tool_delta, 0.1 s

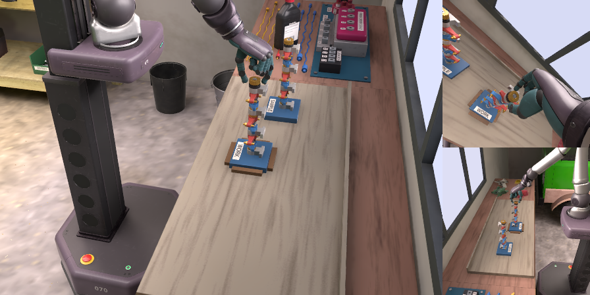R 83 589 1093, -1 100 0, 99 0 -12, 20, tips 14 23 124, 16 70 125, 6 44 64, -10 43 57, -22 41 52. Base. Camera 864, 0 59 81, 100 0 0

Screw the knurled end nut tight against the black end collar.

R500501499499501447501t500499500i499502500m500498508r500496505l501499504 B500500500
